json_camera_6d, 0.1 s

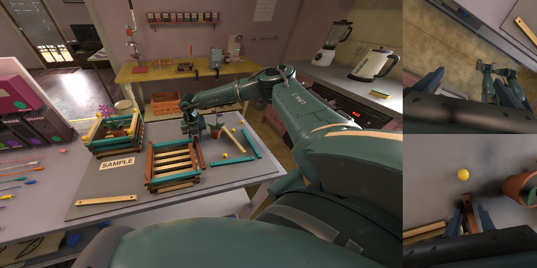R -25 28 670, 13 71 70, 97 -24 7, 36. L -445 264 190, 0 74 68, 86 -35 38, 110. Base. Head -31 43. Camera 513, 0 -73 -68
{"right": {"position": [-0.025, 0.028, 0.670], "rotation": [-0.218, -0.664, 0.715, 0.968, -0.242, 0.070], "gripper": 0.036}, "left": {"position": [-0.445, 0.264, 0.190], "rotation": [-0.516, -0.578, 0.632, 0.856, -0.351, 0.379], "gripper": 0.110}, "base": [0.000, 0.000, 0.000], "head": [-0.548, 0.750]}

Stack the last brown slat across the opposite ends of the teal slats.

{"right": {"position": [-0.025, 0.033, 0.674], "rotation": [-0.217, -0.665, 0.714, 0.968, -0.241, 0.070], "gripper": 0.036}, "left": {"position": [-0.445, 0.264, 0.190], "rotation": [-0.517, -0.578, 0.632, 0.856, -0.351, 0.379], "gripper": 0.110}, "base": [0.000, 0.000, 0.000], "head": [-0.550, 0.750]}
